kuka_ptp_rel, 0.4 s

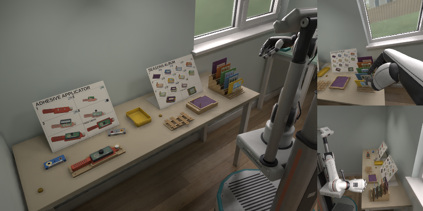R joints 52 16 85 20 118 -87, 515 -203 310, -5 75 -66, 99 14 8, 2, tips 21 49 176, 22 83 178, 9 62 105, -14 57 94, -31 56 85. Torso joints 378. Base. Camera -716 944 924, 80 -25 -54, -32 -95 -4

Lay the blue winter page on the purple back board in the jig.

PTP_REL {A1 -4.90, A2 3.75, A3 2.29, A4 6.42, A5 -10.23, A6 2.41}
